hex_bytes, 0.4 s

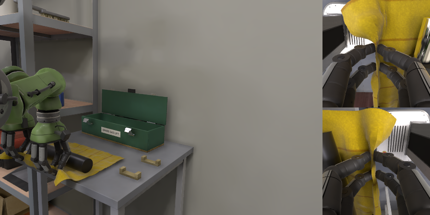R -315 302 601, 0 100 1, -52 1 -85, 0, tips 18 -14 146, 18 0 146, -18 4 147, -18 -10 147. L -469 301 695, 0 100 0, 52 0 85, 0, tips 18 7 147, 18 -7 148, -18 -5 147, -18 10 148. Base. Camera 332, 1 16 99, 100 -5 0

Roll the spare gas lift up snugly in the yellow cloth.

7FE7F47B0800800800FF38008008008008008008008008008008008008068067C3800800800FFF800800800800800800800800800800800800800800800
